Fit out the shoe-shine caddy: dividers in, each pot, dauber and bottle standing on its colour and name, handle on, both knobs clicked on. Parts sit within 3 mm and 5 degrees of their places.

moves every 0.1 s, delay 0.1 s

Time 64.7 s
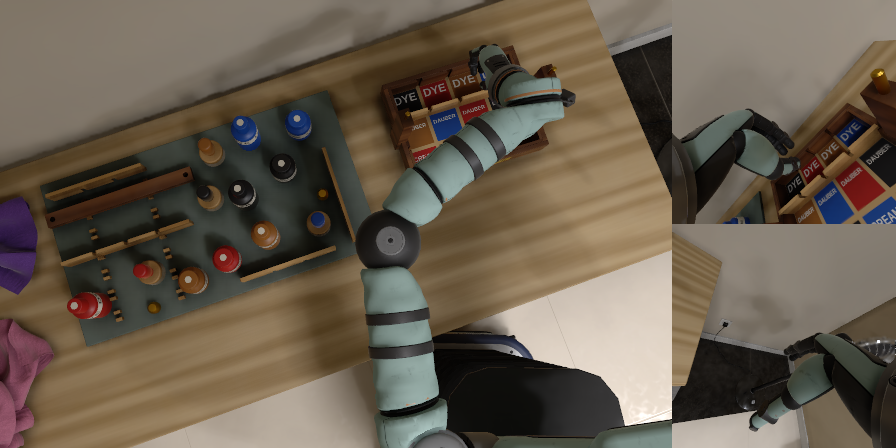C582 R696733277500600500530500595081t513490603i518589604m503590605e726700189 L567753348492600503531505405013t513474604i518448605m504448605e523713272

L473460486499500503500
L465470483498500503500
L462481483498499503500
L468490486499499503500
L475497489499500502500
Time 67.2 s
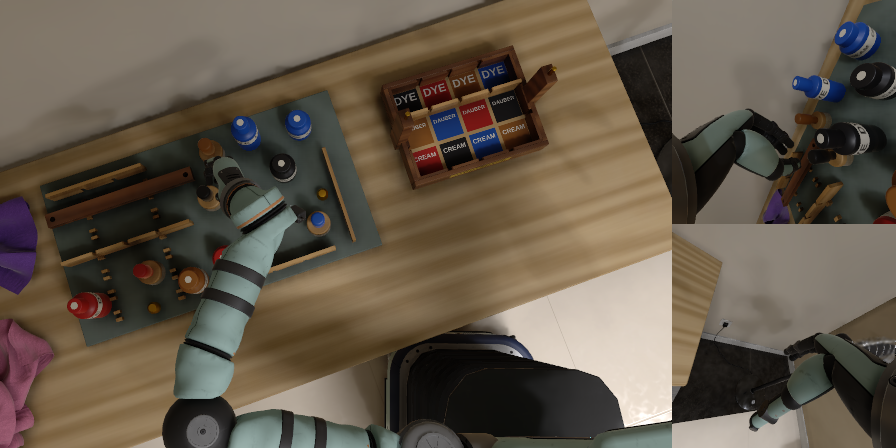C582 R696732277500600500530500595081t513490603i518589604m503590605e726700190 L452757297456588486532501405015t513474604i518447605m504447605e463701210

L453512478499499504500
L452512479499499504500
L452512479499500504500
L454512479499500504500
L460516481499500503500
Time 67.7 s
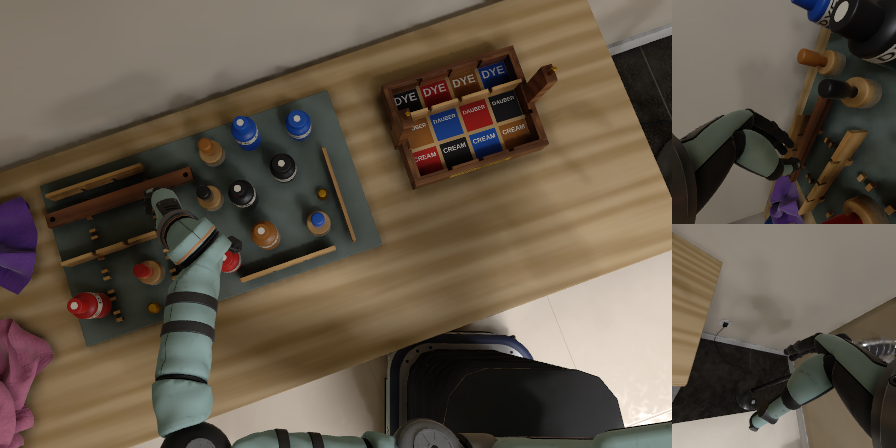C582 R696732277500600500530500595081t513490603i518589604m503590605e726700190 L425765286450585483533501405015t513474604i518447605m504447605e463699203

L467520484499500503500
L480521490
L492520496
L498516498500500501500
L501513499
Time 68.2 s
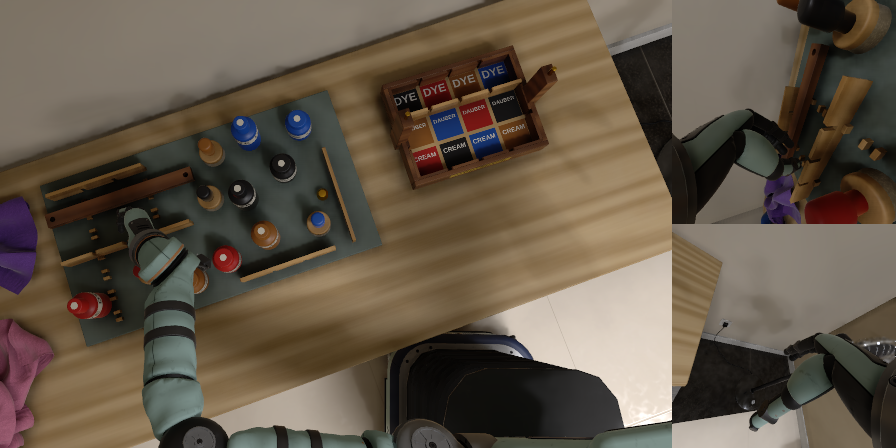C582 R696732277500600500530500595081t513490603i518589604m503590605e726700190 L415776281447583482533500405015t513474604i518447605m504447605e462702205

L502507499
L501501499
hold
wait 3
L502498500
hold
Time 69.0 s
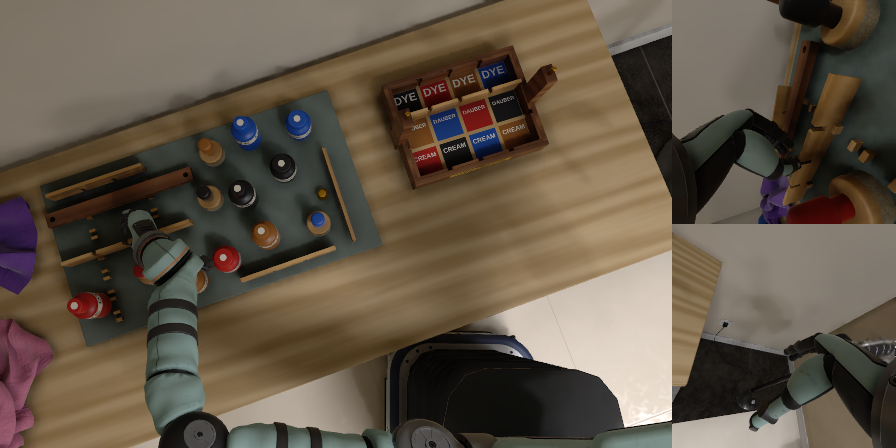C582 R696732277500600500531500595081t513490603i518589604m503590605e726700190 L415779281447583482533500405015t513474604i518447605m504447605e462703206

hold
hold
L501506498
L501513497499499500500
L501515498
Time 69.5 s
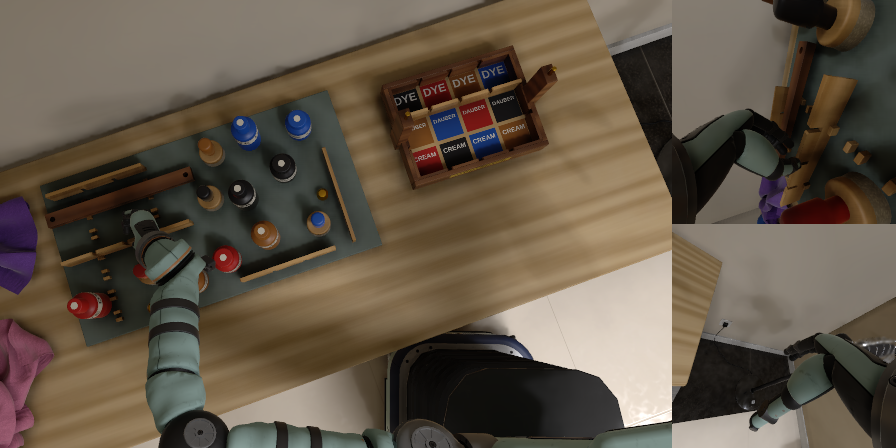C582 R696732277500600500530500595081t513490603i518589604m503590605e726700190 L416782281447583481533500406015t513474604i518447605m504447605e462704207

L500513499
L500507499
hold
L501498498
Lt500498500i500503500m500503500
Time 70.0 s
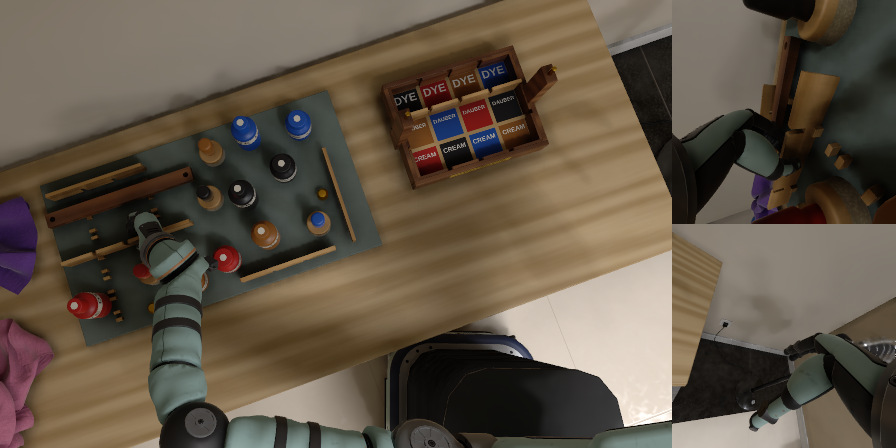C582 R696732277500600500530500595081t513490603i518589604m503590605e726700190 L416786281447583481533500406015t513474604i518447605m504447605e462706208

Lt500496500i500505500m500505500
Li500506500
Lt500496500i500506500m500505500
Lt500496500i500506500m500505500
Li500504500m500505500
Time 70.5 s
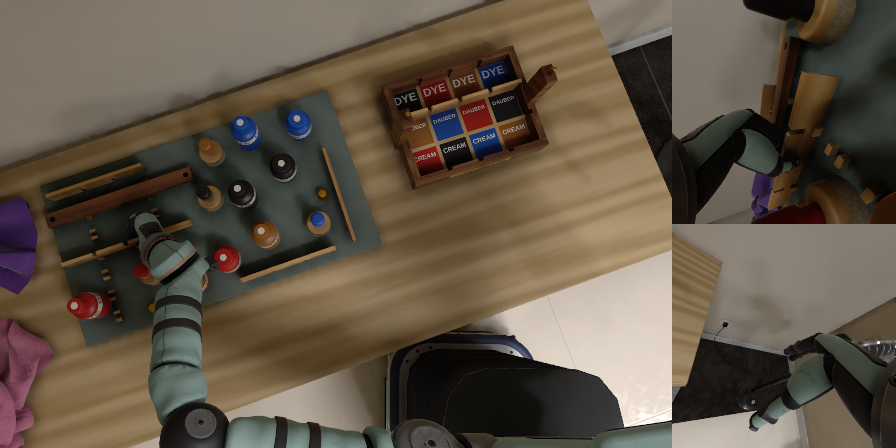C582 R696732277500600500531500595081t513490603i518589604m503590605e726700190 L416786281447583481533500406004t513470604i518453606m504453606e462706208

Lt500499500i500503499m500501500
Lt501495498i499505497m500501498
Lt501491497i499507497m500502498
Lt501489496i499508497
L500497499
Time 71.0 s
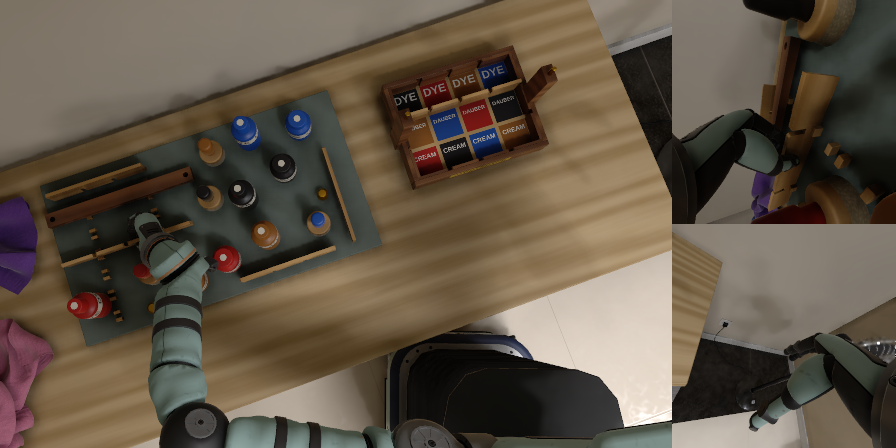C582 R696732277500600500530500595081t513490603i518589604m503590605e726700190 L416786281447583481533500406002t513469604i518455606m504454605e462706208

L501488499i499509497m500503499
L501478499
L501475499
L501477499
L501487499
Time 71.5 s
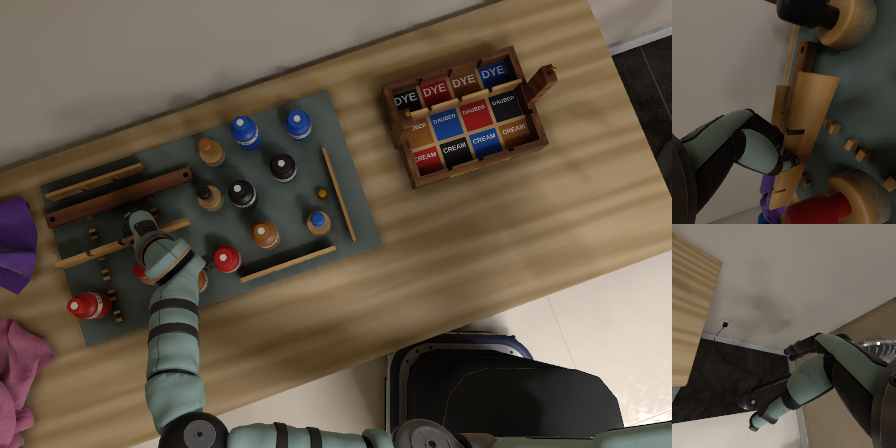C582 R696732277500600500531500595081t513490603i518589604m503590605e726700190 L416777281447583481533500406002t512469604i517455606m504454605e462702205

L500495499
hold
hold
L500488499
L500478499
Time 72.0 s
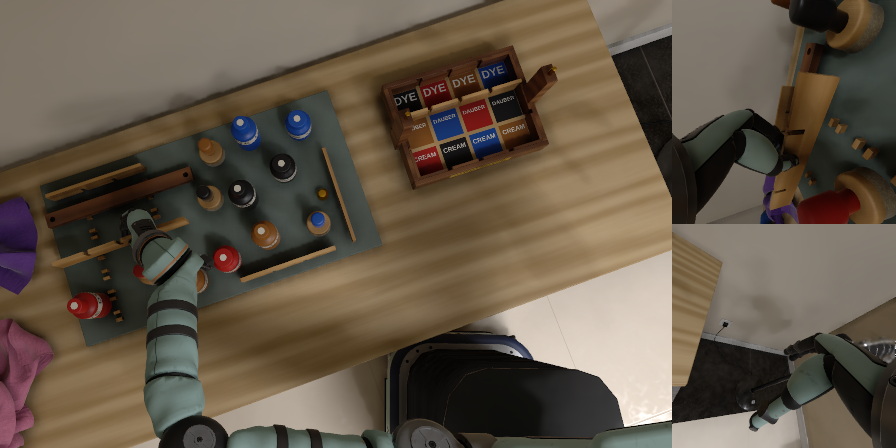C582 R696732277500600500531500595081t513490603i518589604m503590605e726700190 L415774281447583481533499406002t512469604i517455606m504454605e463701204

L501476499
L501478499
L502475500
L505469501
L515462505501500500500
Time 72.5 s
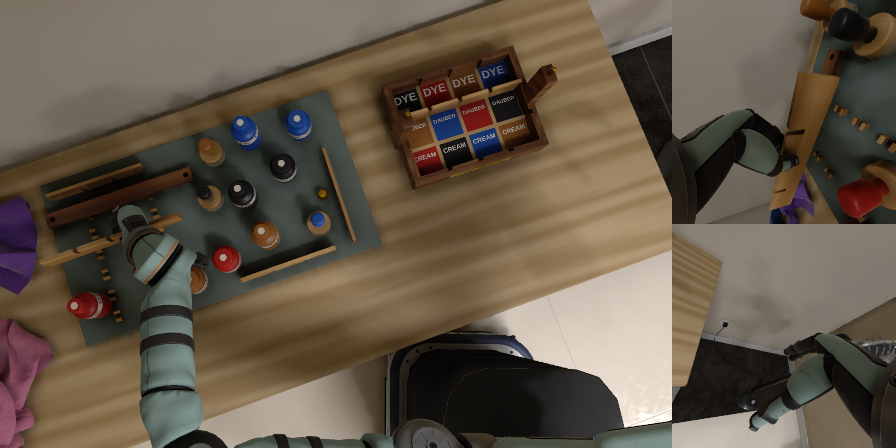C582 R696732277500600500531500595081t513490603i518589604m503590605e726700190 L417761281447583481533500406002t512469604i517455606m504454605e464697200

L525459510
L536466515
L544477518
L548487521
L549492522501501499500
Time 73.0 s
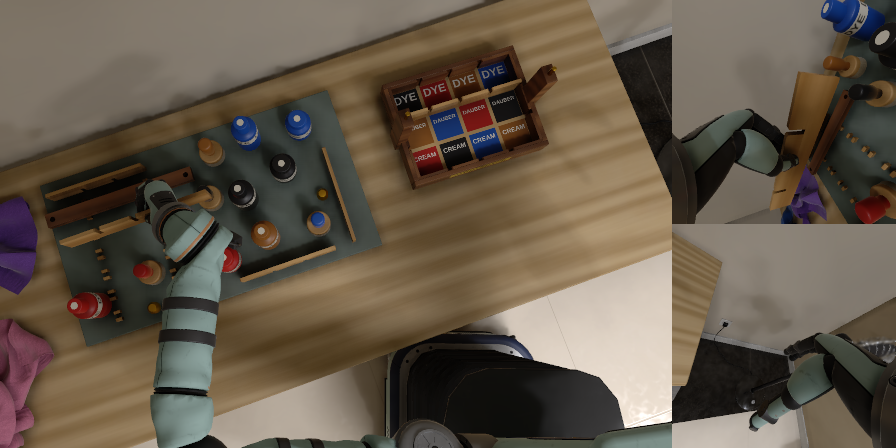C582 R696732277500600500531500595081t513490603i518589604m503590605e726700190 L437746290447583482533500406002t512469604i517455606m504454605e464697203

L549493521
L549493521
L550493521501500500500
L550493521e507513538
L549493521
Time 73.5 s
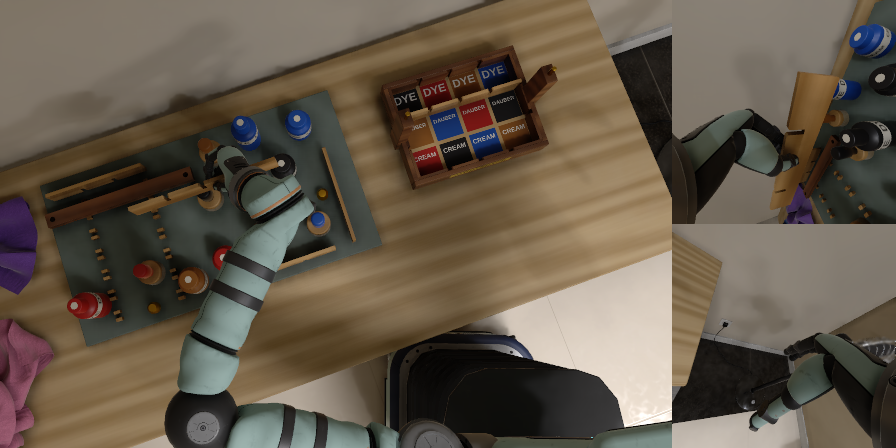C582 R696732277500600500531500595081t513490603i518589604m503590605e726700190 L464743303448584484532502405002t512469604i517455606m504454605e465704219

L549493521
L549493521501500500500
L550493520
L550493519501501500500
L550493519
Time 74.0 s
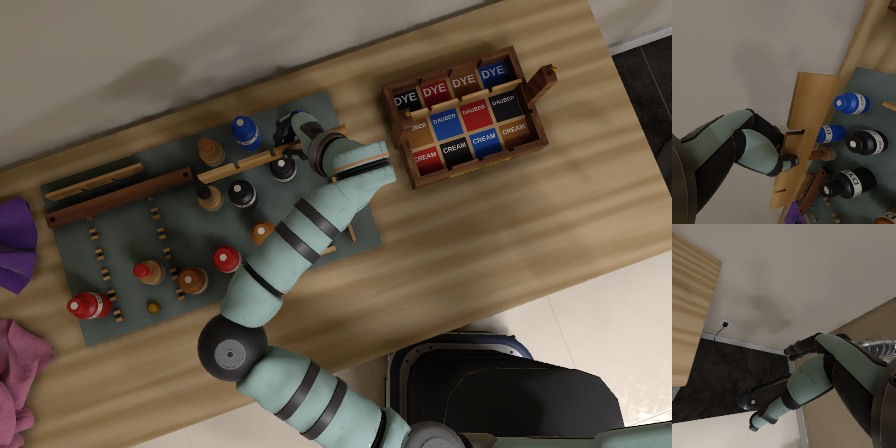C582 R696733277500600500531500595081t513490603i518589604m503590605e726700190 L492740315447584485532503405002t512469604i517455606m504454605e475709241

L550493518
L551493517501500500500
L552493515
L552493513501501500500
L552493512
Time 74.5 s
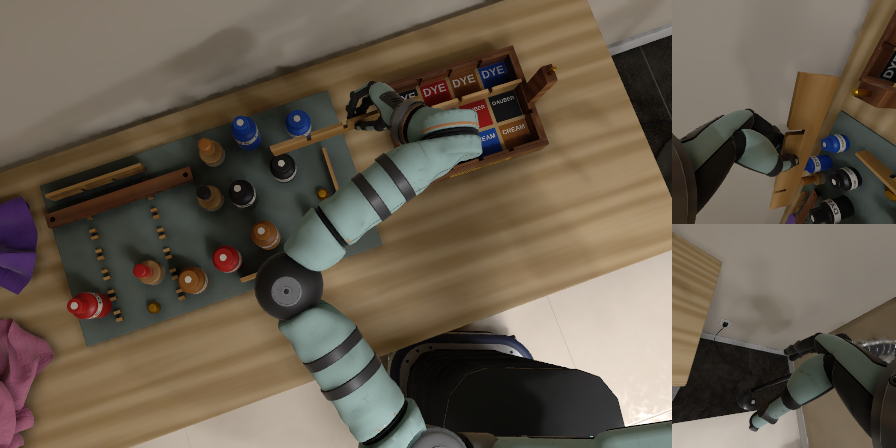C582 R696733277500600500531500595081t513490603i518589604m503590605e726700189 L521737325447584486532504405002t512469604i517455606m504454605e495707260

L552493511
L552493509501501499500
L552493507502501499500
L552494506
L552496505
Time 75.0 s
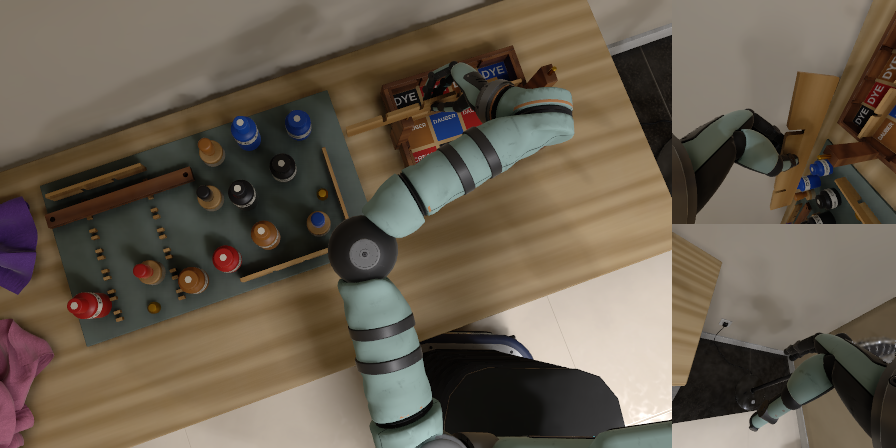C582 R696733277500600500531500595081t513490603i518589604m503590605e726700189 L550734331447584487531505405002t512469604i517455606m504454605e520703270

L551505505
L547515504
L536528503
L524538502502501500500
L511536501
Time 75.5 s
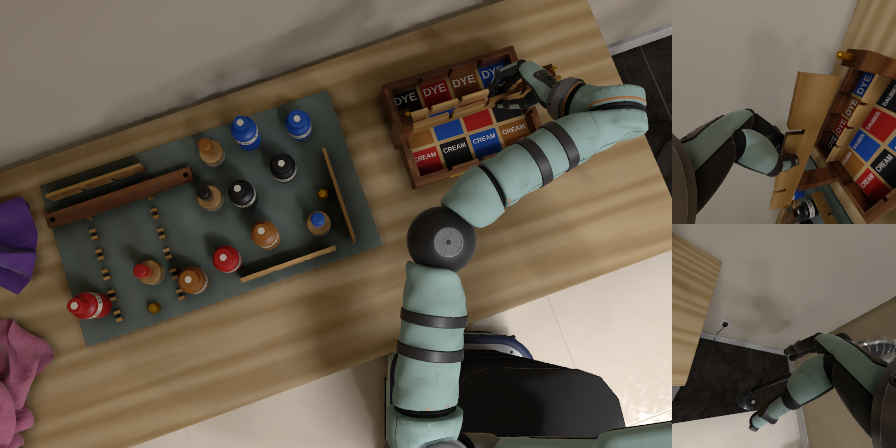C582 R697733277500600500531500595081t513490603i518589604m503590605e726700189 L573745334447584488531506405002t512469604i517455606m504454605e542709272

L503528499
L500523498
L499521498
L499528499
L499535499
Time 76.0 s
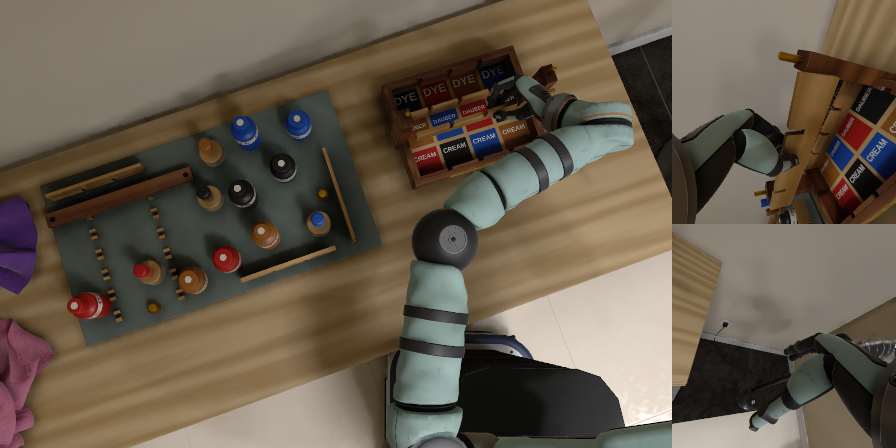C582 R696733277500600500530500595081t513490603i518589604m503590605e726700189 L574761334447584489530506405002t512469604i517455606m504454605e544718272

L499530499
L499521499
L498511498
hold
hold
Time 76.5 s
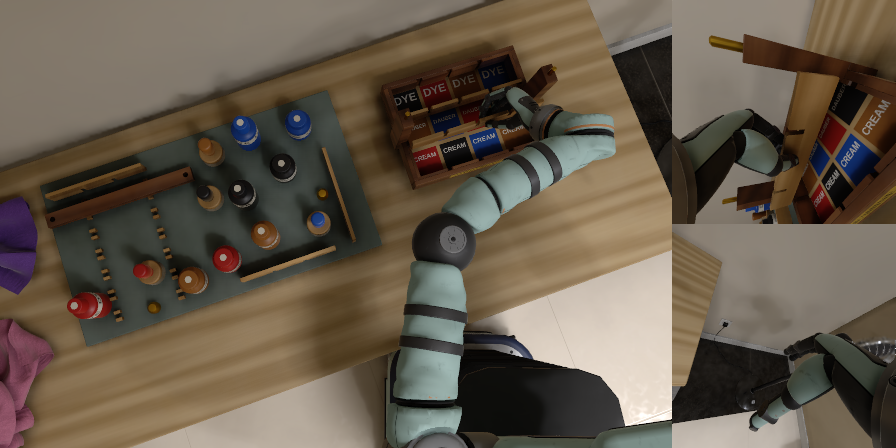C582 R696733277500600500530500595081t513490603i518589604m503590605e726700189 L574772334447584489530506405002t512469604i517455606m504454605e544724272

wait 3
L498498498
hold
L498498498
hold
hold
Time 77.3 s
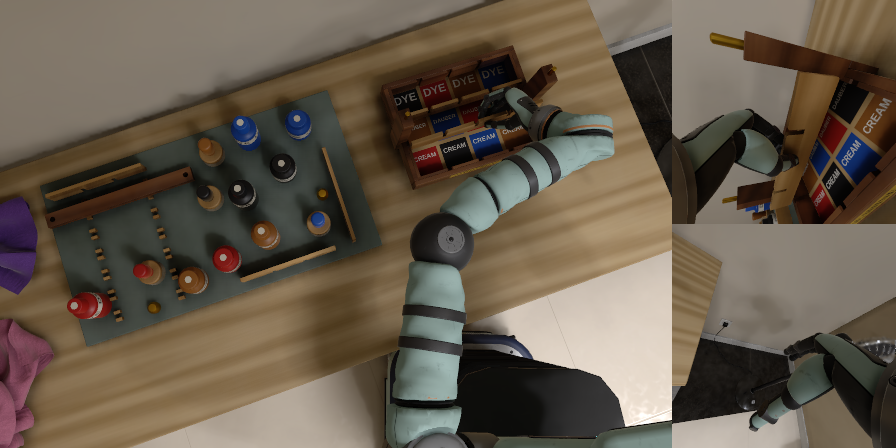C582 R696733277500600500530500595081t513490603i518589604m503590605e726700189 L574771334447584489530506405002t512469604i517455606m504454605e544724272

L499502499
L499505500501500501500
L499505500
L499503499
L499503498
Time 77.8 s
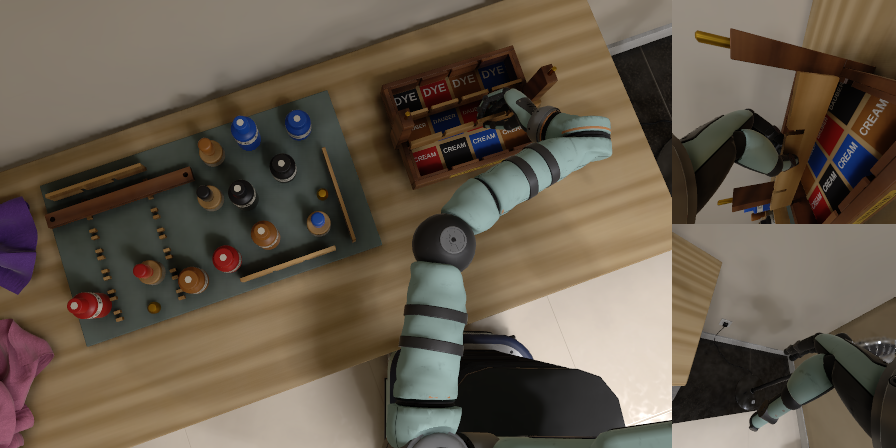C582 R696733277500600500531500595081t513490603i518589604m503590605e726700189 L574774334446584489530507405002t512469604i517455606m504454605e545726272

L499503498
L499503498
L499502498
L498501498
L498500498500500501500i500507497m500504498
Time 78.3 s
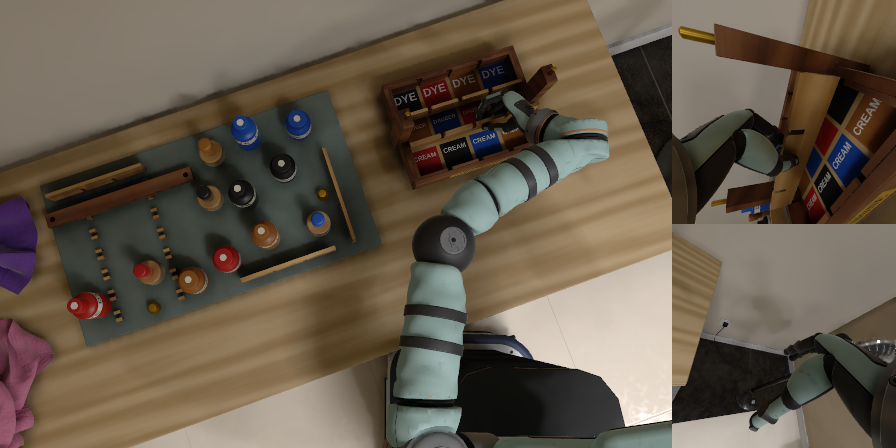C582 R696733277500600500530500595081t513490603i518589604m503590605e726700189 L574776334446584489530507405002t512469604i517455606m504454605e545727272

L498501499500500502500
L499502499499500502500
L499501498499500502500
L500501497
L500501498500500501500
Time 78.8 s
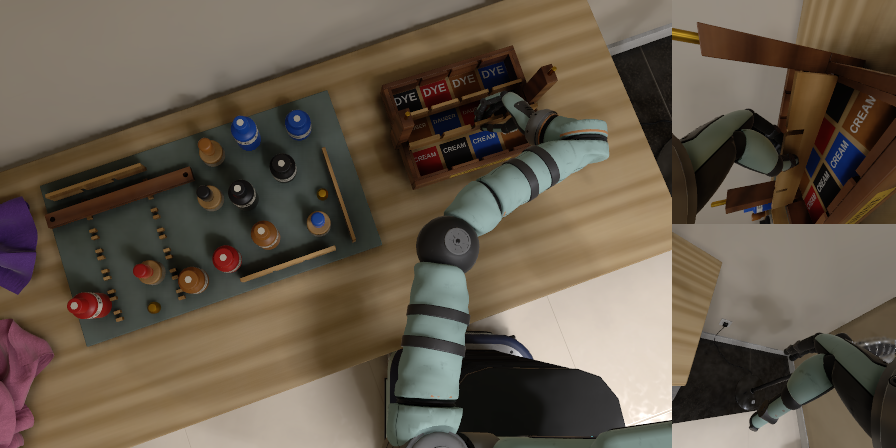C582 R696733277500600500531500595081t513490603i518589604m503590605e726700189 L574778334443582489530507405002t512469604i518455606m504454605e547728272

L500501499500500501500
hold
L499499499
hold
hold
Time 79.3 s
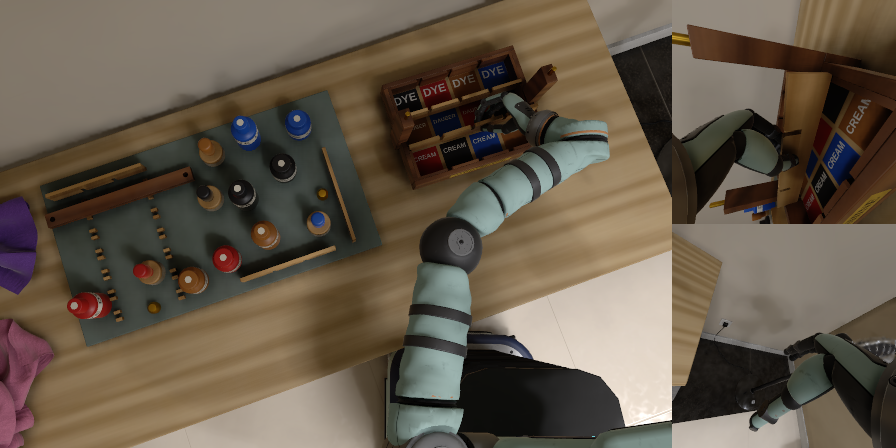C582 R696733277500600500530500595081t513490603i518589604m503590605e726700189 L574779334443581489530508405002t512469604i518455606m504454605e548729271

L498494498500500499500
L497491498501500497500
L497492498
L498494498
hold
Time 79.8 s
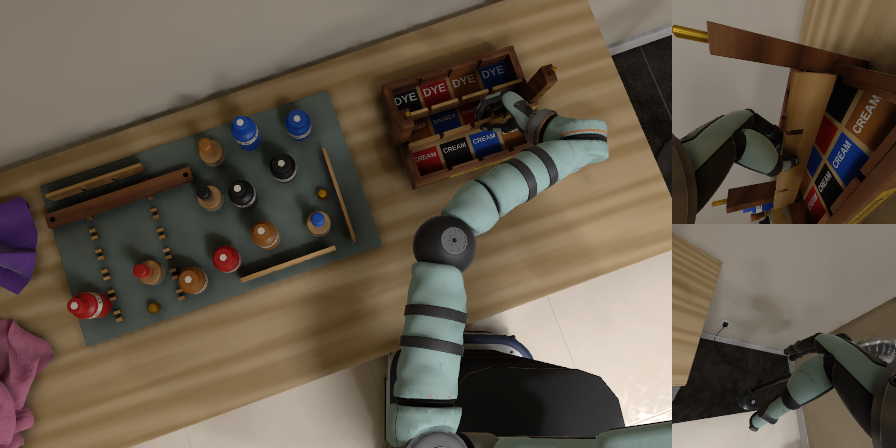C582 R696733277500600500530500595081t513490603i518589604m503590605e726700189 L573776334445583489530508405002t512469604i518455606m504454605e545727272

hold
L499499499500500501500
L499500499499500502500
L499501499499500503500
L499501499
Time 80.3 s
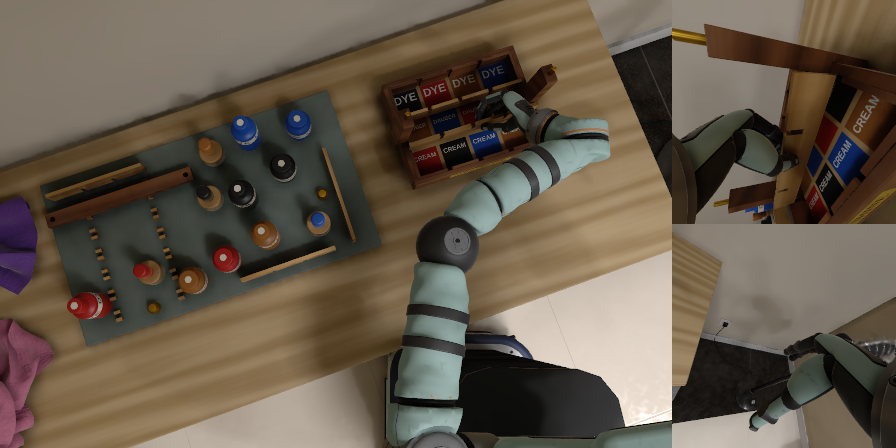C582 R696733277500600500531500595081t513490603i518589604m503590605e726700189 L574777334442581488530507405002t512469604i518455606m504454605e547728271

L500501498500500502500
L500501497500500502500
L500501498
L500501499499500501500
L499500499
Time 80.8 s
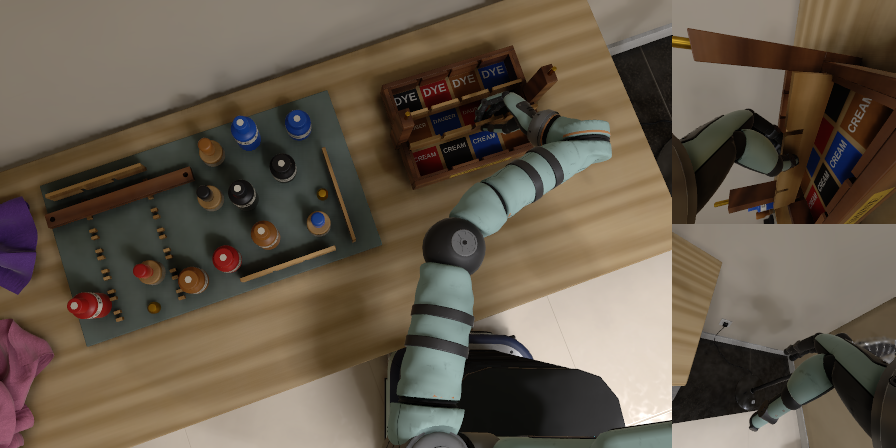C582 R696733277500600500531500595081t513490603i518589604m503590605e726700189 L574778334440579487530507405002t512469604i518455606m504454605e550729271

L499499499
hold
hold
L499501498501500500500
L499505498
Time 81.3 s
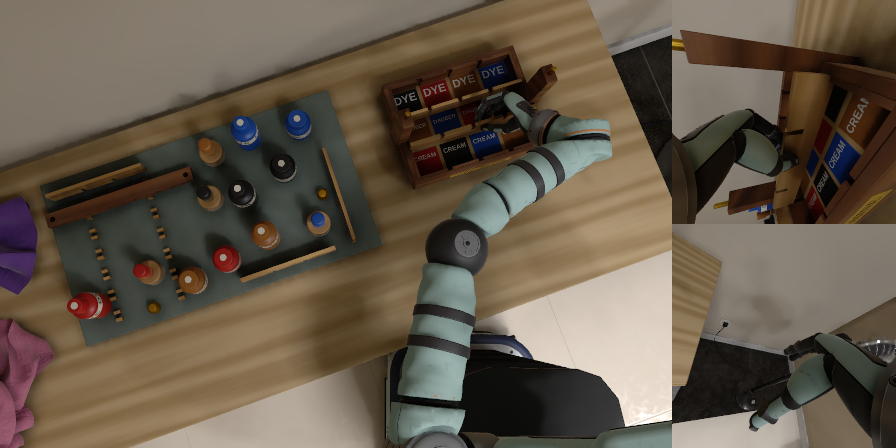C582 R696733277500600500530500595081t513490603i518589604m503590605e726700189 L574779334440579488530508405002t512469604i518455606m504454605e550729271

L499509498
L499511498
L499510499
L499508499t502493498i499505498
L499504498t500497499i500502499m500501499
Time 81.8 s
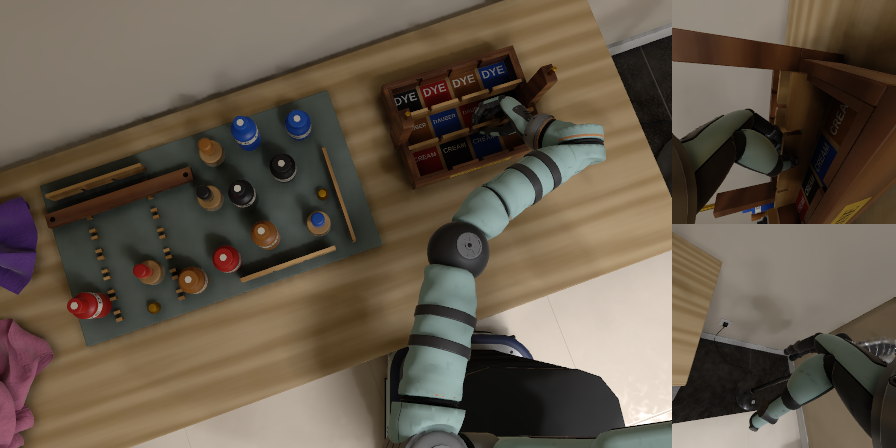C582 R697733277500600500531500595081t513490603i518589604m503590605e726700189 L574785334440579488530508405002t512469604i518455606m504454605e551733270

Lt500501500i500499500m500499500
Lt500501500i500499500m500498500
Lt500502500i500498500m500498500
Lt500502500i500498500m500497500
Lt500504500i500496500m500497500
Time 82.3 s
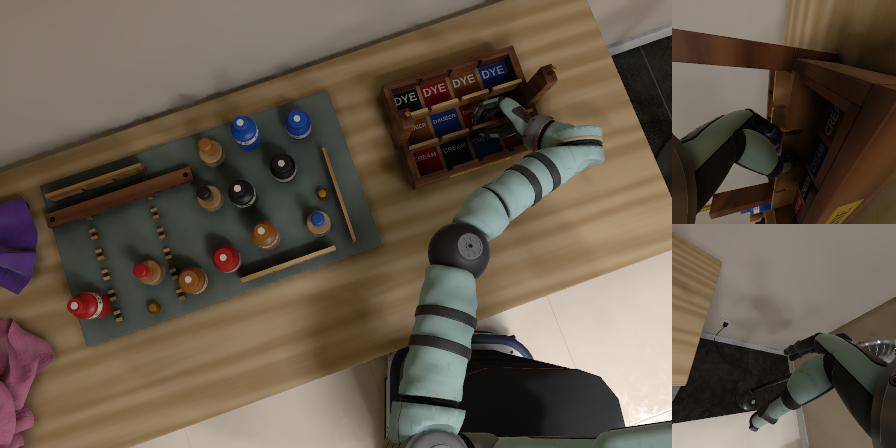C582 R696733277500600500530500595081t513490603i518589604m503590605e726700189 L574786334440579488530508405007t512471604i518453606m504452605e552733270

Lt500502500i500495500m500496500
hold
Lt501500500
hold
hold
L499488498
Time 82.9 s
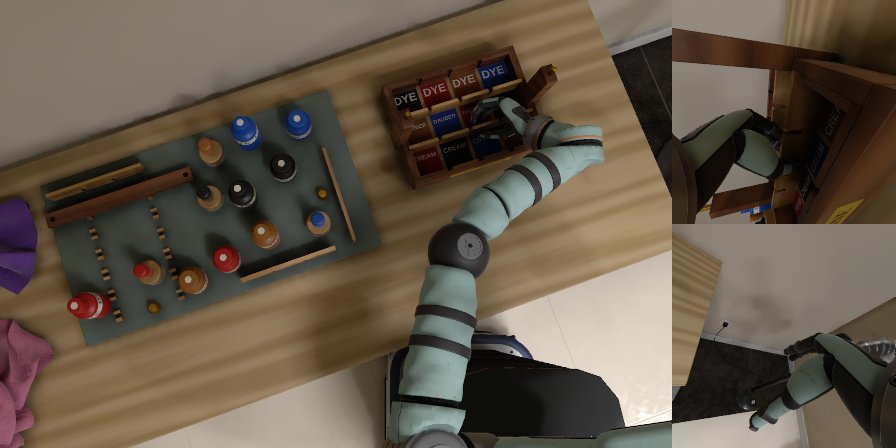C582 R696733277500600500530500595081t513490603i518589604m503590605e726700189 L574786334440579488530508405013t513474604i518448606m503448605e551733270

L499479498
L498479498
L497482497t500501500i500499499m500499500
L494481493500500499500
L491481488500500498500i500499500
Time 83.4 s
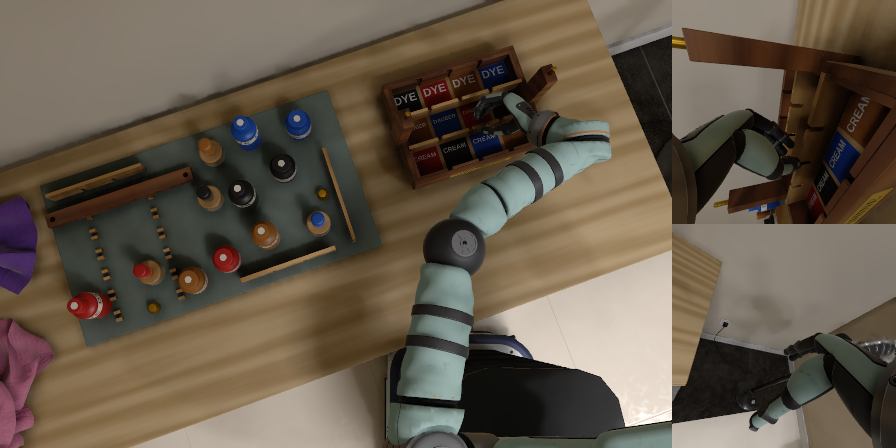C582 R696733277500600500530500595081t513490603i518589604m503590605e726700189 L574777334440579488530508405014t513474604i518448605m503447605e547728272

L489487486
L488493485
L483496479500499499500
L477495473500499497500
L470494468500499496500
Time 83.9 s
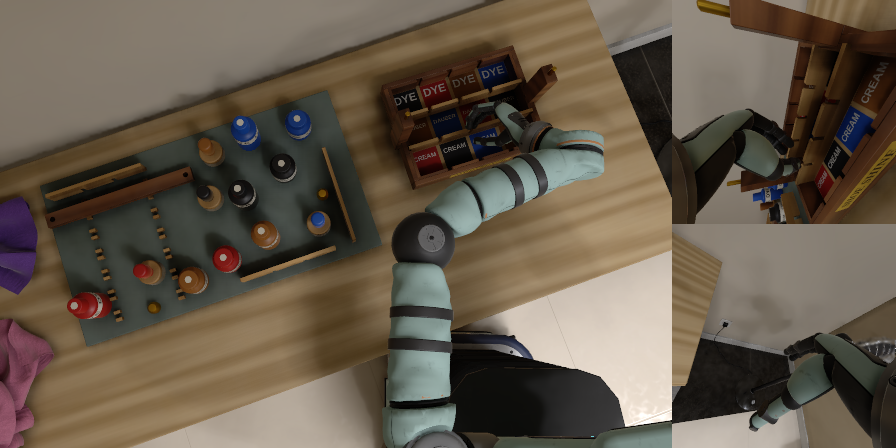C582 R697733277500600500530500595081t513490603i518589604m503590605e726700189 L566772325442581489530508405015t513474604i518447605m503447605e530724273

L465494463500499496500e455479494
L461493462499499496500e455471490
L459493463499499495500e453474485
L458493465499499495500e452484481
L457493467499499495500
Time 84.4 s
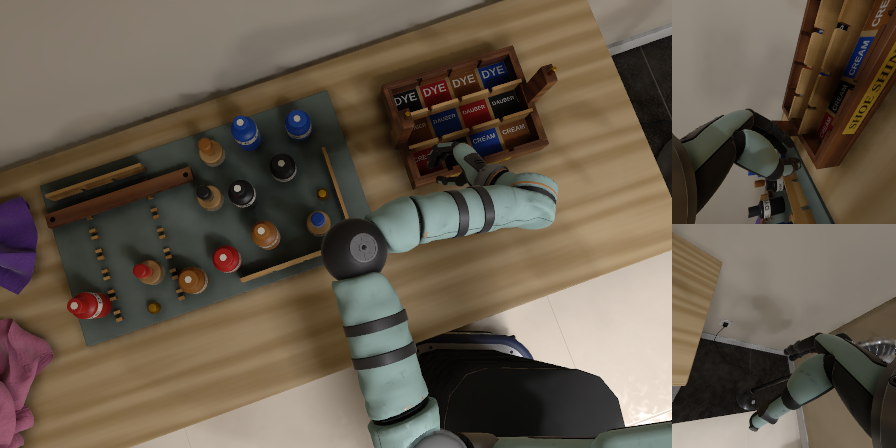C582 R696733277500600500530500595081t513490603i518589604m503590605e726700189 L547769306450586490530506405015t513474604i518447605m503447605e504712265

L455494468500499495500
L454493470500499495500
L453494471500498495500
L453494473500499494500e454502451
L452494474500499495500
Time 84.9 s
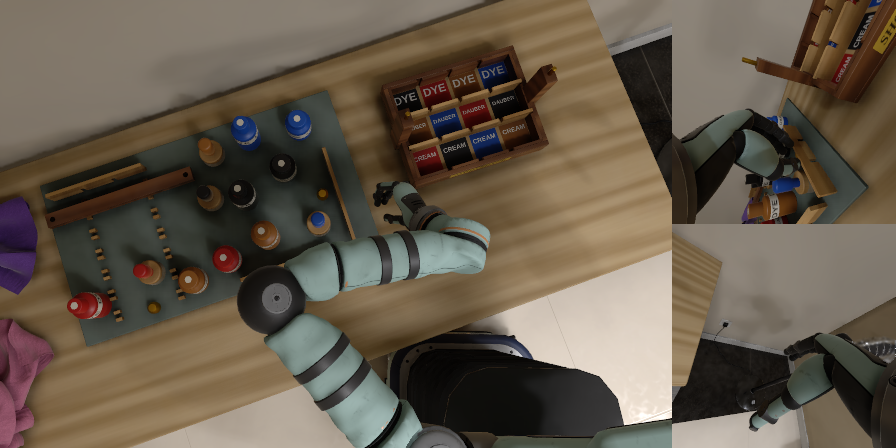C582 R696733277500600500530500595081t513490603i518589604m503590605e726701189 L523767289459591490532504405015t513474604i518447605m503447605e477709243

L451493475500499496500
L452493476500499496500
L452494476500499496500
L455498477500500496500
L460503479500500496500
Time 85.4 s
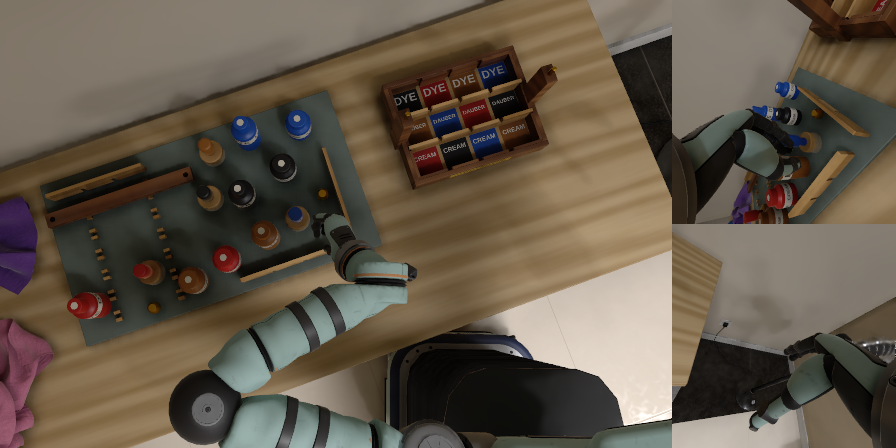C582 R696732277500600500530500595081t513490603i518589604m503590605e726700190 L497764276467594490533501406015t513474604i518447605m503447605e464700208

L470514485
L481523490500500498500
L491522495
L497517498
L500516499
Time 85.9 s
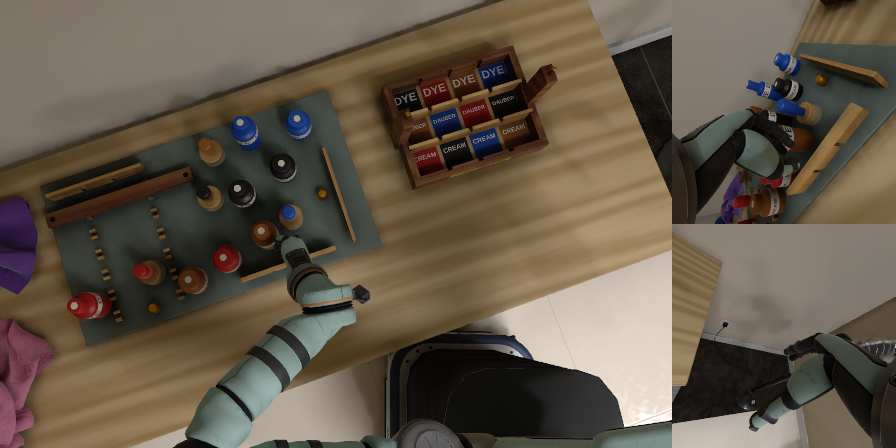C582 R696733277500600500531500595081t513490603i518589604m503590605e726700190 L485774270471595490533500405015t513474604i518447605m503447605e464697200

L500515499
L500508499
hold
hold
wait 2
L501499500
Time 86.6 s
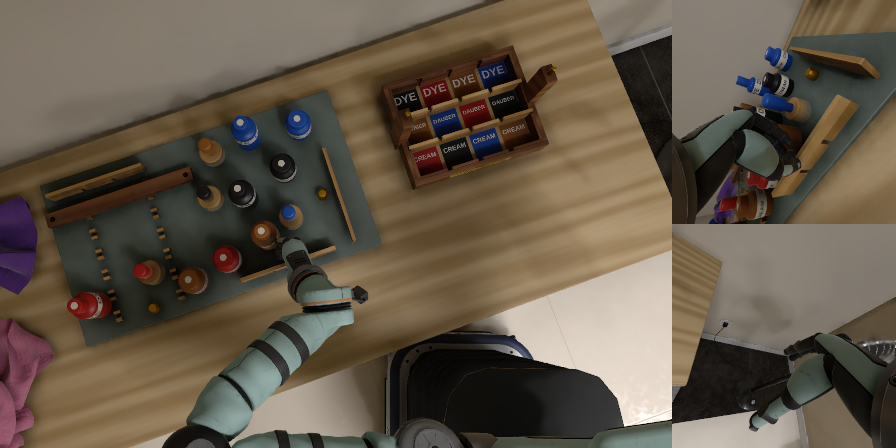C582 R696732277500600500530500595081t513490603i518589604m503590605e726700190 L485779270471595490533500405015t513474604i518447605m503447605e463699203

hold
hold
hold
L501505499500499500500
L501512498
L500514498
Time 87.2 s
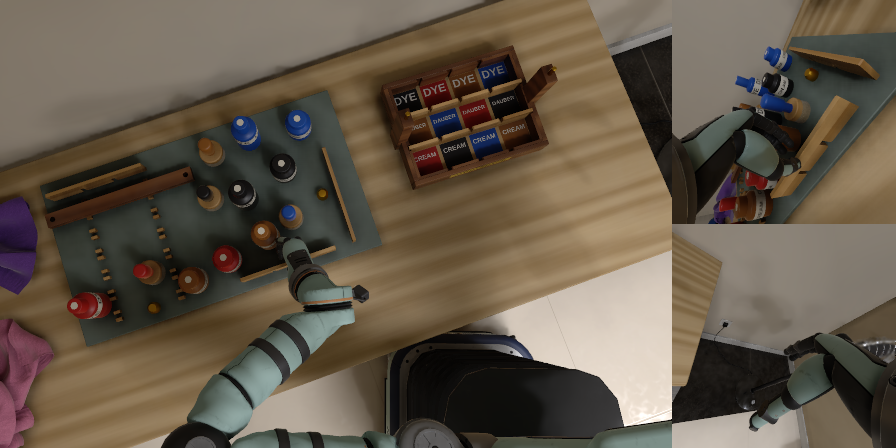C582 R696732277500600500531500595081t513490603i518589604m503590605e726700190 L485781270471595490534500406015t513474604i518447605m503447605e463701205

L500512498
L501506499
hold
hold
Lt500498500i499503500m500503500
L500499499t500496500i499505500m500505500
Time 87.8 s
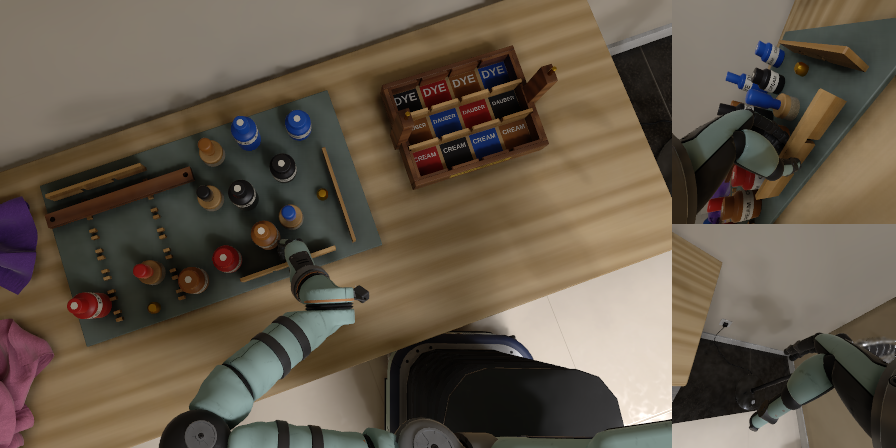C582 R696732277500600500530500595081t513490603i518589604m503590605e726700190 L486786270471595490534500406015t513474604i518447605m503447605e463702207

Li500505500m500505500
Lt500496500i500506500m500505500
Lt500497500i500506500m500505500
Lt500497500i500506500m500505500
Lt500499500i500502499m500501500
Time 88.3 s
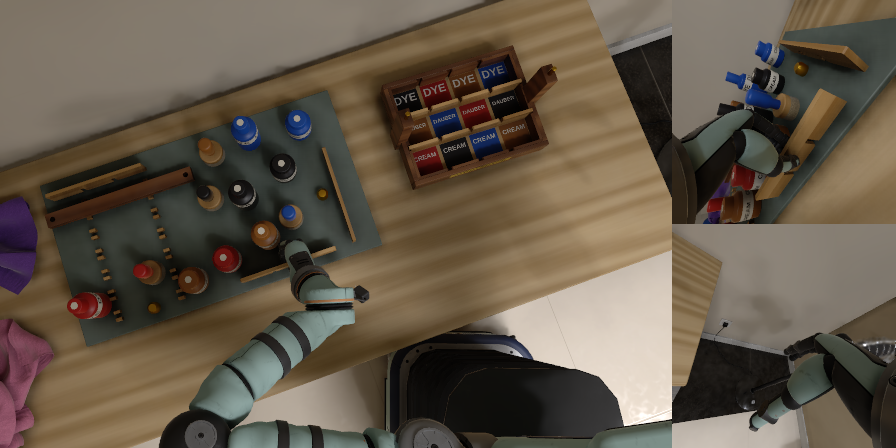C582 R696732277500600500530500595081t513490603i518589604m503590605e726700190 L486786270471595490534500406004t513470604i518454606m503454606e463703207

Lt501495498i500504498m500500499
Lt501490497i499506497m500501498
Lt501488496i499505497m500503498
L500497499i500504497
L500488499t502486495i500505497m500504499
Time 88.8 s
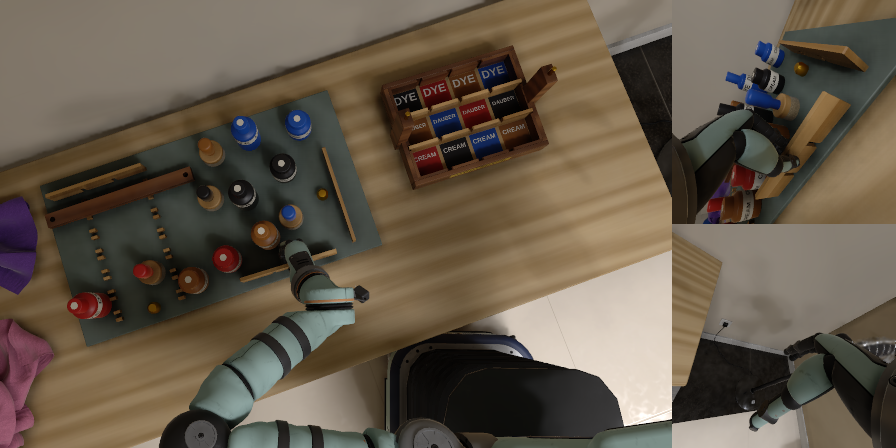C582 R696733277500600500530500595081t513490603i518589604m503590605e726700190 L486786270471595490534500406002t512471604i517457606m503455605e463702206

L500479499t502487496i500506497
L500476499
L500478499
L500487499t502489497i499509497
hold
